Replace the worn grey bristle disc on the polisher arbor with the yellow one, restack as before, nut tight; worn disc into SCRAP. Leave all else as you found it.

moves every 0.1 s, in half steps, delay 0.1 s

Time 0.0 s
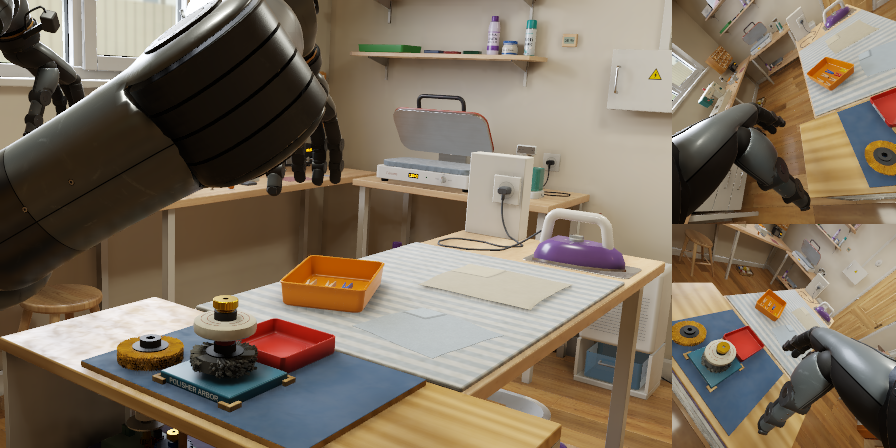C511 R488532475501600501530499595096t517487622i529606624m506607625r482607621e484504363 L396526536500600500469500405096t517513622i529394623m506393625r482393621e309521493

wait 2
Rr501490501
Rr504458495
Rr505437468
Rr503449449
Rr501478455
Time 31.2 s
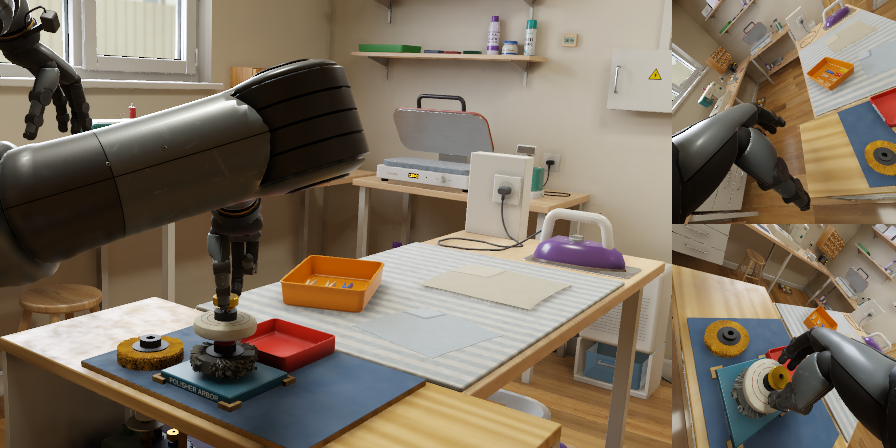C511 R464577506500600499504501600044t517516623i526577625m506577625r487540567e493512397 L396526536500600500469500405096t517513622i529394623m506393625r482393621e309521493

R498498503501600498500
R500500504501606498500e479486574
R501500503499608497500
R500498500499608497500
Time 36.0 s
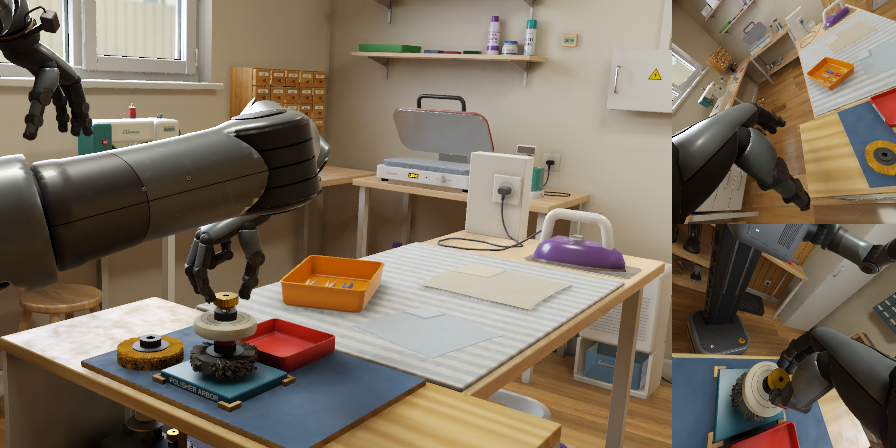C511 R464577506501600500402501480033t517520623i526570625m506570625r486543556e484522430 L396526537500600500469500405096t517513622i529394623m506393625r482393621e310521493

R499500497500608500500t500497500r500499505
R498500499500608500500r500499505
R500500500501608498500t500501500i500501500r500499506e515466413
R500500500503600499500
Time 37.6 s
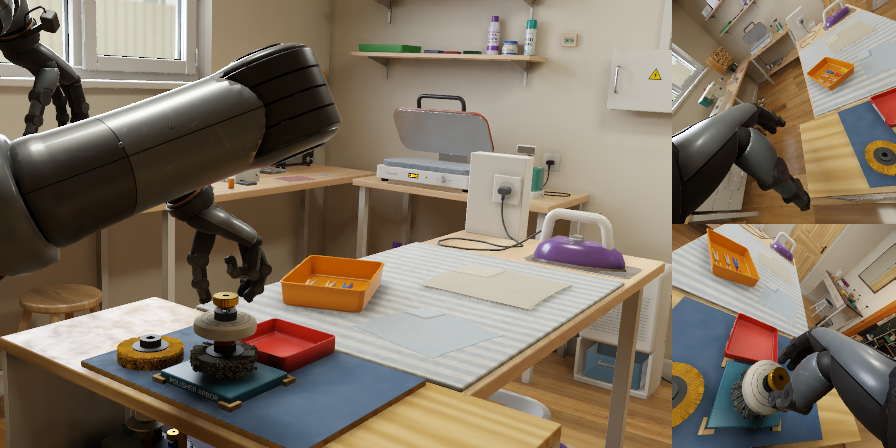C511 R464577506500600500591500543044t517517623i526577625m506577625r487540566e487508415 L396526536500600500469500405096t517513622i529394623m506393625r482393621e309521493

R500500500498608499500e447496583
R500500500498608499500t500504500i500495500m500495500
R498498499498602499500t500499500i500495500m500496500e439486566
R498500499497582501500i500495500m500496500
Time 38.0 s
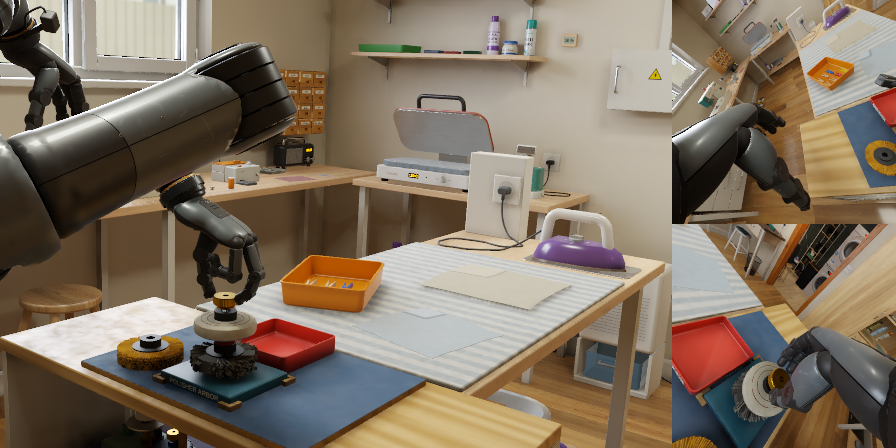C511 R464577506500600501593500463033t517521624i526571625m506570624r487540566e477508433 L396526536500600500469500405096t517513622i529394623m506393625r482393621e309521493

R498496499500554500500i500495500m500496500e471498529
R499500497499512502500t500502500i500499500m500499500
R498500499499474502500t501509499i500497499m500497499r500500499
R497500501500436500500t501515497i500494498m500495498r500500497
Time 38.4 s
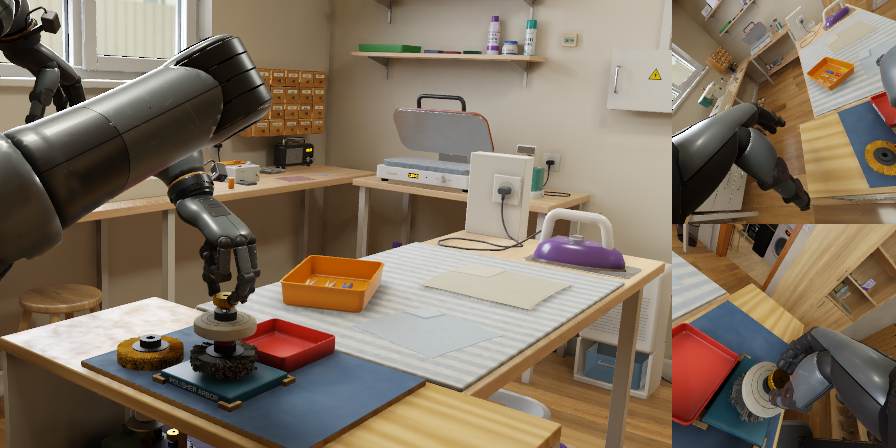C511 R465577506500600500580500439031t517520624i525568625m506568625r487540566e470506439 L396526537500600500469500405096t517513622i529394623m506393625r482393621e309521493

R498500499500406500500t501515497i499493498m500494498e537482447
R498500499499394502500t500512498r500500497
R498500499501394503500t500513497i499493498r500500497
R499500497501394503500e551500416
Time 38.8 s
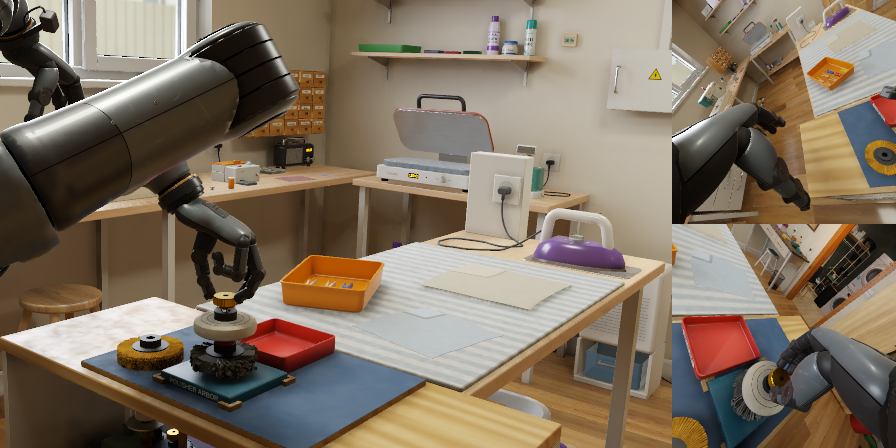C511 R464577507500600499600500505028t517523623i525568624m506568624r487541563e477504429 L396526536500600500469500405096t517513622i529394623m506393625r482393621e309521493

R499500497502392501500r500500497
R499502497502392501500
R499502497501392503500r500501497
R499500497499396502500e523512423
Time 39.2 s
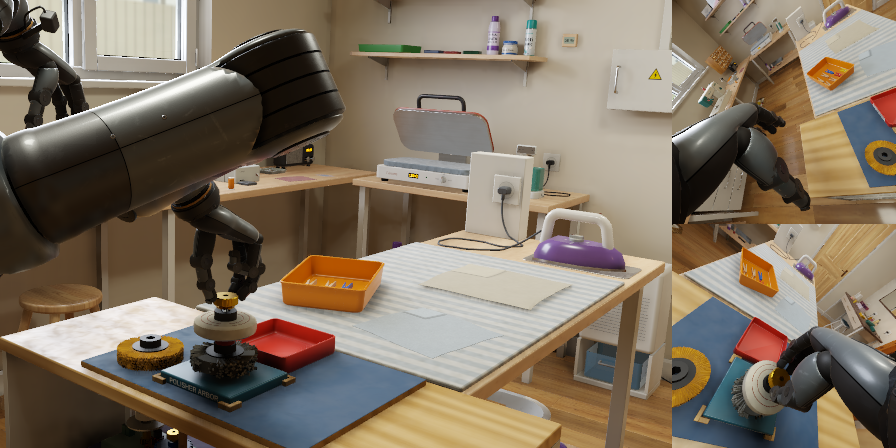C511 R464577506500600500565500576028t517524623i525568624m506568624r487541559e488506410 L396526536500600500469500405096t517513622i529394623m506393625r482393621e309521493

R501500498501398503500
R501500498501408503500m500493497r500501498
R502500497501422503500
R502500497501426503500
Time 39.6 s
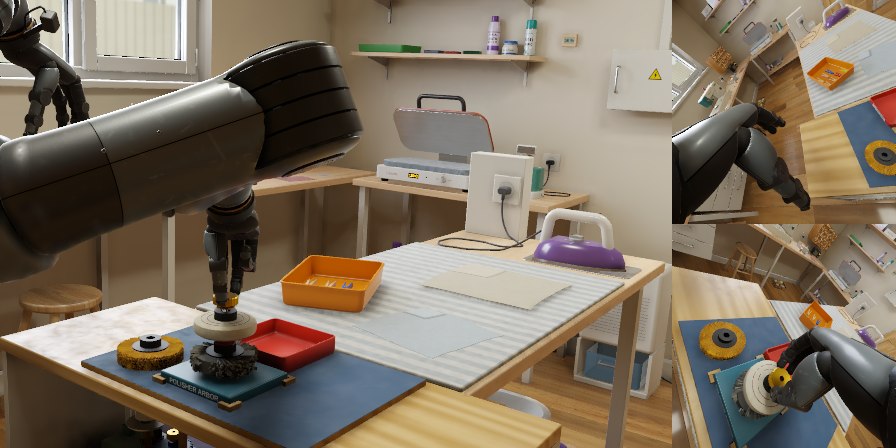C511 R463577506501600499497501600027t517524623i525568624m506568624r487542557e492508398 L396526536500600500469500405096t517513622i529394623m506393625r482393621e309521493

R504500498501428503500
R501500498499430502500e505520522
R501500498499430502500e508534529
R501500498501438503500
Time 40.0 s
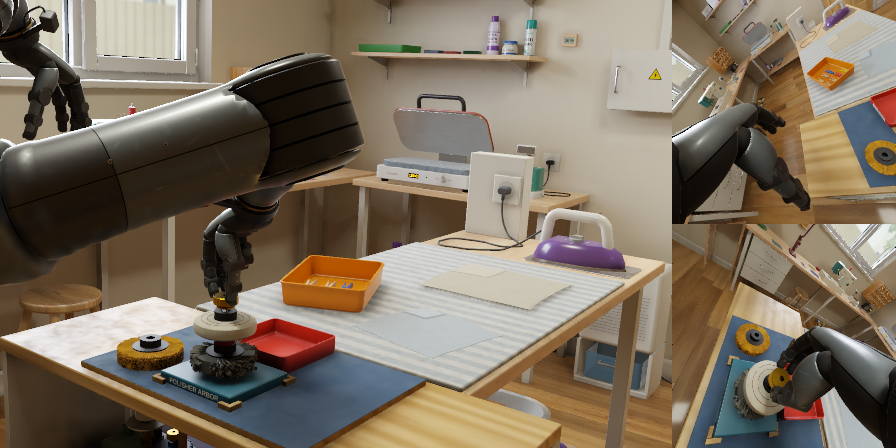C511 R464577506502600500446501584027t517524623i525568624m506568624r486542556e492510400 L396526536500600500469500405096t517513622i529394623m506393625r482393621e309521493

R500498500501450503500
R498498499499472502500
R498500499499490502500
Rt501510498i500494499m500494499r500501500
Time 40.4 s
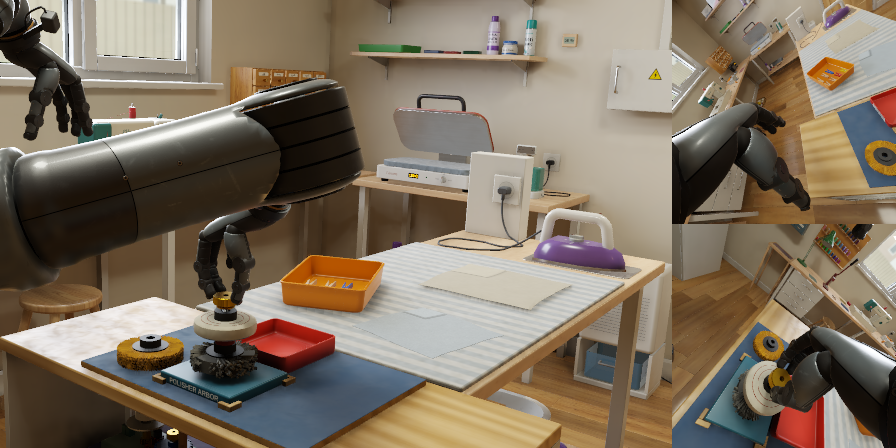C511 R464577506500600500423500564027t516524623i525568624m506568624r486542556e493515405 L396526537500600500469500405096t517513622i529394623m506393625r482393621e309521493

R500498500t501507499i500495499m500496499
hold
R500496500
R501494498500502500500
R501490498
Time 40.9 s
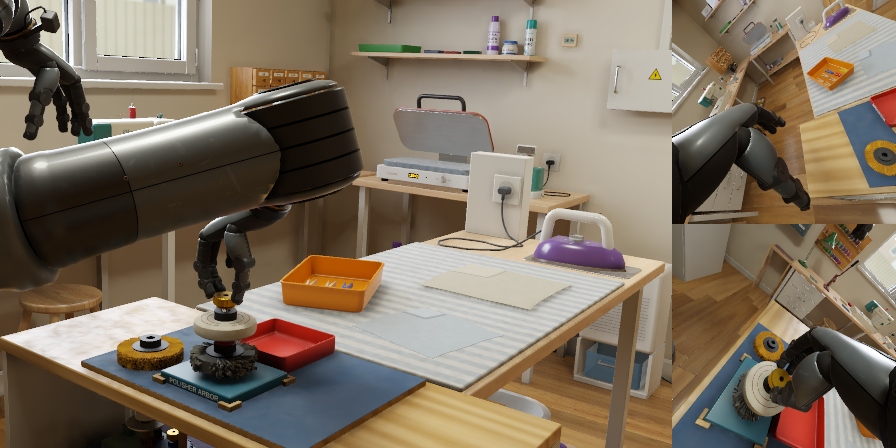C511 R464576506500600500423500563028t517523623i525567624m506568624r486543556e493515406 L396526537500600500469500405096t517513622i529394623m506393625r482393621e309521493

R500490500t500509498i500494499m500494499
R500490500t500505499i500496499m500496499
R501490498t500502500i500499500m500497500r500499502
R501494498t501501500i500499500
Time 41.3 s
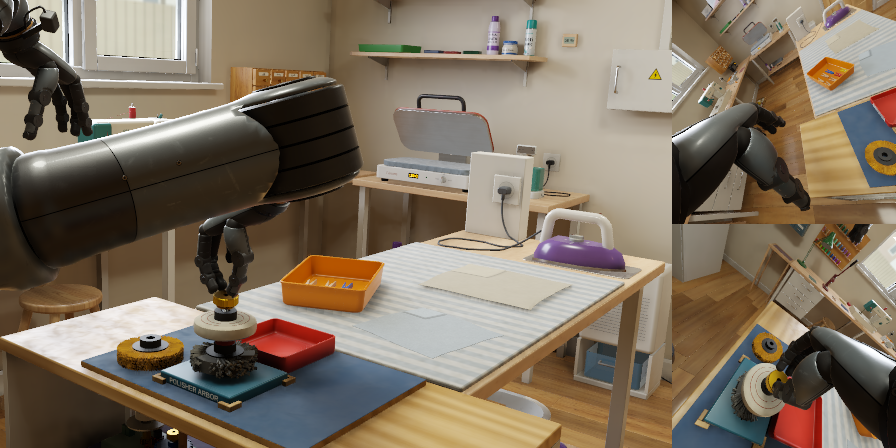C511 R464574506500600500423500564015t517531622i525562623m506565624r486543556e493515405 L396526537500600500469500405096t517513622i529394623m506393625r482393621e309521493

Rt501503500i500497500m500497500r500499502
Rt500495502i500504501m500502501r500499503
Rt499499502i500499501m500497501r500498509
Rt499501501m500497501
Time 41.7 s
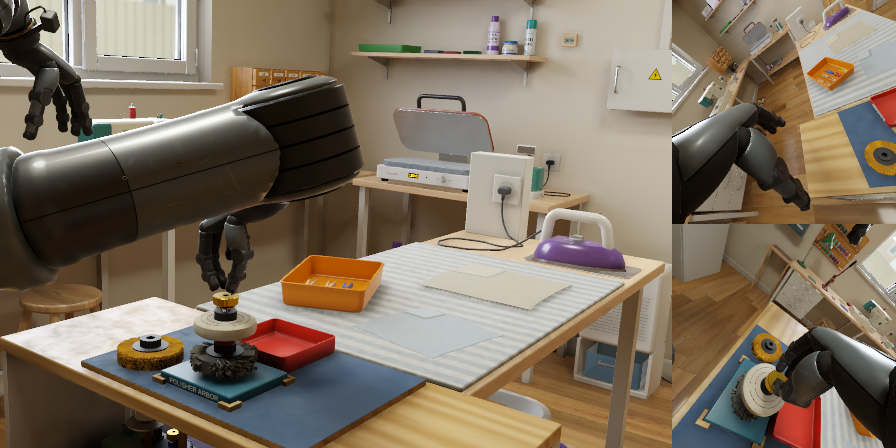C511 R464574506500600500423500564013t518532622i525561624m506562624r487542559e493514405 L396526536500600500469500405096t517513622i529394623m506393625r482393621e309521493

Rt500505500m500495500
Rt500505500i500496500m500495500
Rt500504500i500496500m500495500
Rt500504500i500496500m500495500
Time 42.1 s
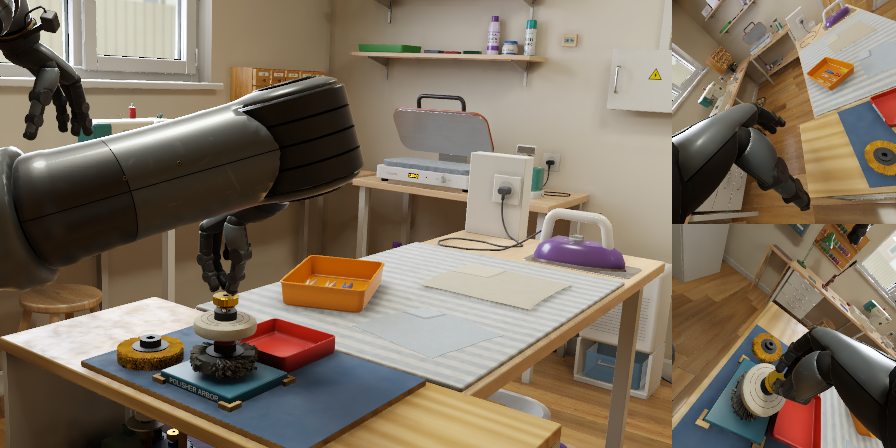C511 R464574506500600500423500564008t517534623i525560624m506558625r487540567e493514405 L396526536500600500469500405096t517513622i529394623m506393625r482393621e309521493

Rt500504500i500496500m500495500
R500496500t500504500i500496500
R500486500t500504500i500495500
R497478505500502500500t500503499i500498499m500498499
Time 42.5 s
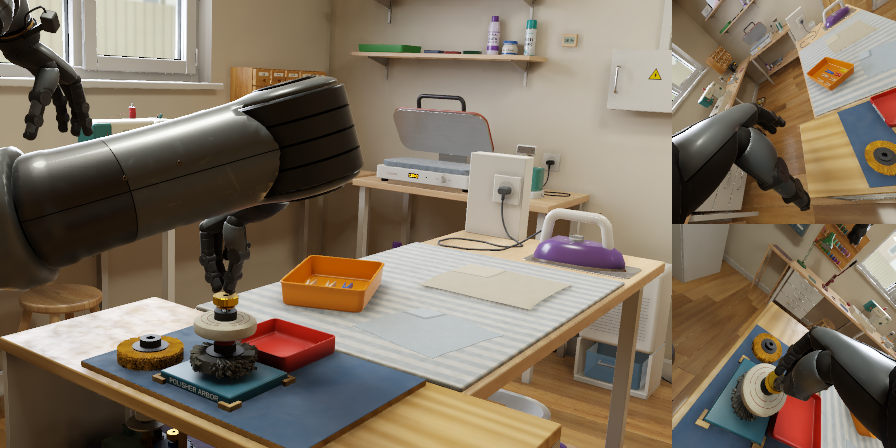C511 R464574506500600500423500564000t517539624i524555625m506552625r487540567e493514405 L396526536500600500469500405096t517513622i529394623m506393625r482393621e309521493

R492476516500508500500t501509497i500496498m500495498r500500498
R488480530500516500500t501513495i499494497m500493496r500500497
R483490543500524500500t500504499i500498500m500498499r500500497
R477502554500532500500t500502500m500500499r500500497
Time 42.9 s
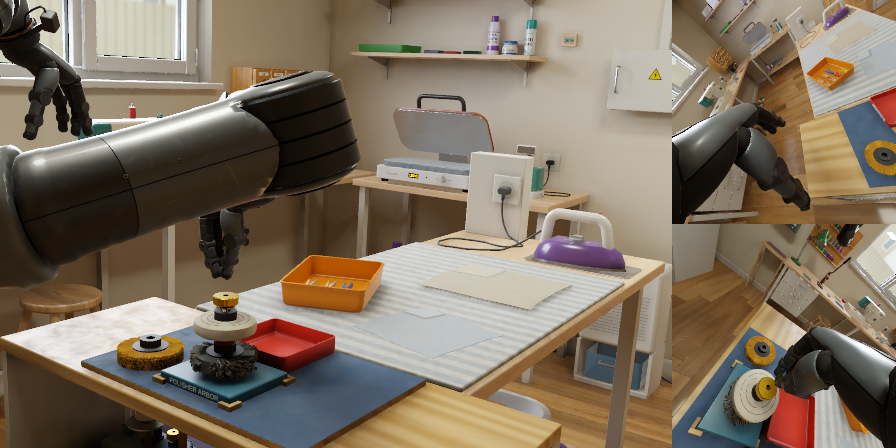C511 R463569509500600500427500569000t517542623i524553624m506549624r487540565e492513407 L396526536500600500469500405096t517513622i529394623m506393625r482393621e309521493

R475506560501536498500m500500501r500500497
R476506563501536498500i500498499m500499500
R476506563500536500500r500501498e476484544
R475506560501536498500i500498499m500499499r500501499
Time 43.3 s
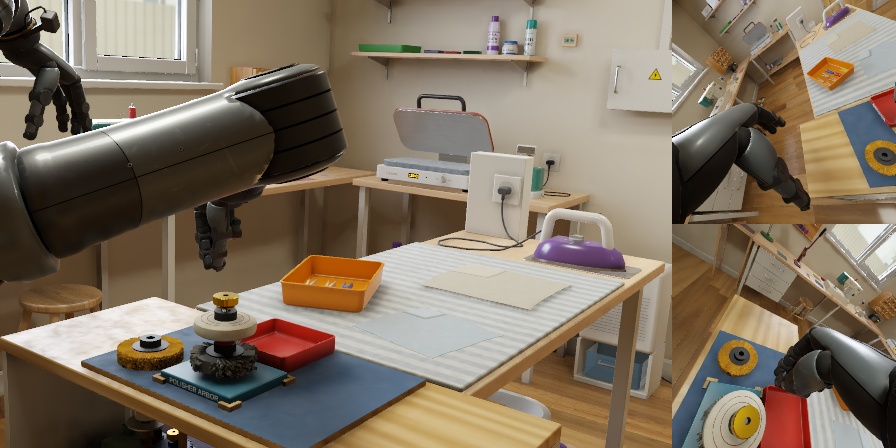C511 R457570522500600499447500585000t517541624i524553625m506550625r487540562e488512416 L396526536500600500469500405096t517513622i529394623m506393625r482393621e309521493

R477510554501536498500
R480518549503534499500
R483530543503530499500
R486546538501526498500
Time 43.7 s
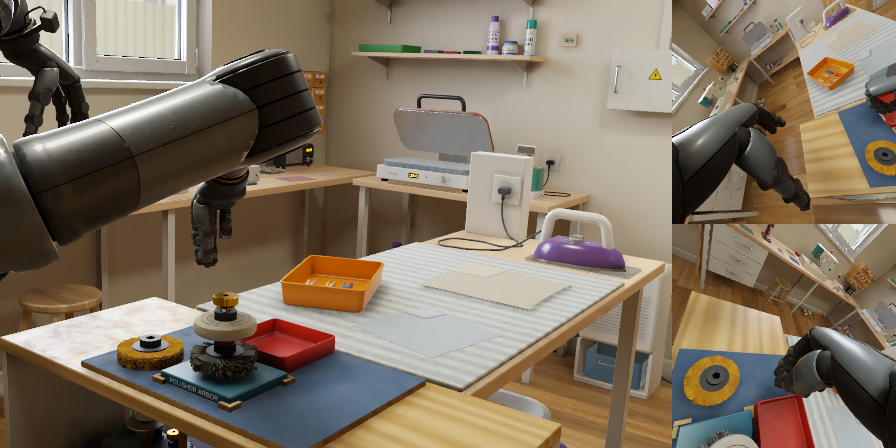C511 R452572534500600500471500596000t517541624i524553624m506550624r487541561e483509425 L396526536500600500469500405096t517513622i529394623m506393625r482393621e309521493

R488572530500514500500e481520540
R493592524e485532536
R498598511e492538528
R499590502
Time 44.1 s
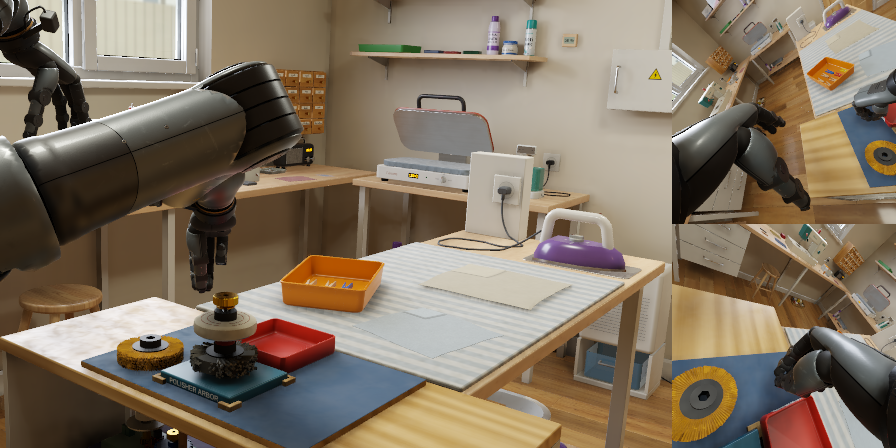C511 R449587541500600499483501598000t517541624i524553624m506550624r487541561e478514434 L396526536500600500469500405096t517513622i529394623m506393625r482393621e309521493

R499570497
R501552498
R500534500
R500522500
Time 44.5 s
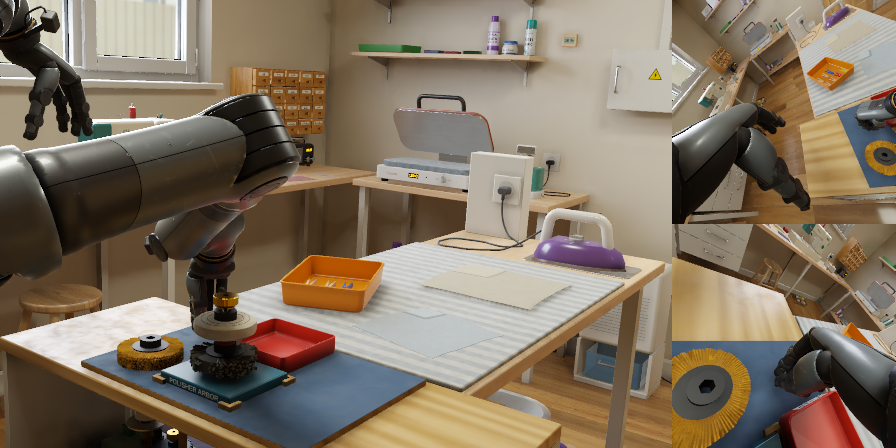C511 R449603542500600500482500598000t517541624i524553624m506550624r487541561e478521438 L396526536500600500469500405096t517513622i529394623m506393625r482393621e309521493

hold
hold
hold
hold
R500488500
